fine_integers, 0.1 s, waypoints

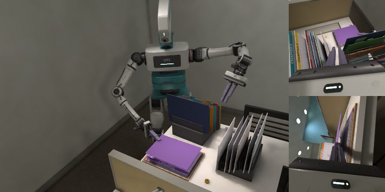R 586 -66 806, 80 59 0, 0 0 -100, 0. L 592 343 1112, 42 -49 -77, -65 -75 12, 11. Base. Camera 1846 84 1891, -86 -14 -50, -11 99 -11
58643,-6611,80623,-14448,7261,-7321,48,59174,34330,111246,25205,-8847,8348,1147,0,0,0

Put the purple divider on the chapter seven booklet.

58622,-6609,80294,-14491,7276,-7332,26,57663,43124,108575,25637,-7378,9931,1147,8,-8,3
